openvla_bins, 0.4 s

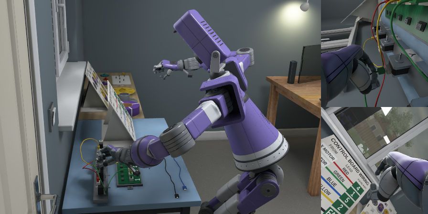R -21 -181 2108, -70 57 44, -71 -51 -48, 14, tips 17 27 106, 17 67 108, 7 43 74, -10 40 66. L -276 241 1561, -89 43 13, 9 44 -89, 0, tips 17 -36 107, 19 -54 108, 7 -43 74, -10 -40 66. Base. Camera 843, 3 -95 -32

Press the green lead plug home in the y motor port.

128 128 128 128 128 128 37 128 128 128 128 128 128 128 128 128 128 128 128 127 133 131 128 128 128 0 128 125 128 129 131 127 128 128 128 128 128 128 128 128 128
